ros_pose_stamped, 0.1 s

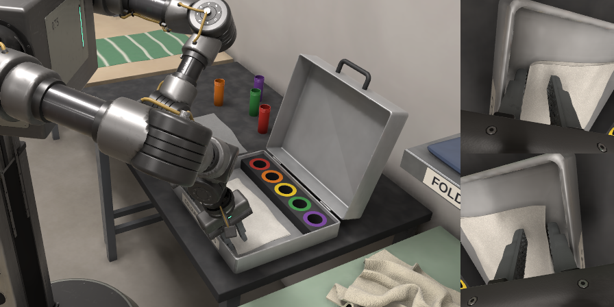R 528 -130 30, 31 21 -93, -77 -52 -37, 26. L 415 36 29, 31 21 -93, 77 52 37, 26. Base. Camera 552 -1042 863, -5 83 -55, 99 9 6
right_pose: {position: {x: 0.5277, y: -0.1300, z: 0.0296}, orientation: {x: -0.868, y: 0.460, z: -0.087, w: 0.168}}
right_gripper: {position: 0.0260}
left_pose: {position: {x: 0.4149, y: 0.0362, z: 0.0289}, orientation: {x: 0.459, y: 0.868, z: 0.167, w: 0.088}}
left_gripper: {position: 0.0261}
base: {forward: 0.0000, left: 0.0000, turn_left: 0.000}

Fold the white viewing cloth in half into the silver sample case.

right_pose: {position: {x: 0.5274, y: -0.1307, z: 0.0292}, orientation: {x: -0.867, y: 0.460, z: -0.087, w: 0.169}}
right_gripper: {position: 0.0261}
left_pose: {position: {x: 0.4140, y: 0.0361, z: 0.0298}, orientation: {x: 0.459, y: 0.868, z: 0.168, w: 0.088}}
